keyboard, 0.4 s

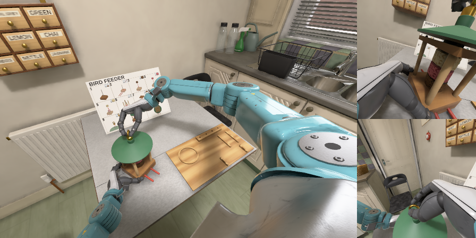R -188 386 375, -15 61 -78, -98 0 19, 11, tips 15 33 124, 21 59 125, 4 60 125. L -208 591 339, 46 54 70, 84 1 -55, 96, tips 15 15 120, 22 -108 123, 5 -106 126. Base. Head -45 41. Camera 1367, 0 65 76, 100 0 0

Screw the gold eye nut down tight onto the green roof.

R> f1 e8 x2 index 0 -7 0 middle 0 -7 0 L> x3 thumb 2 0 1
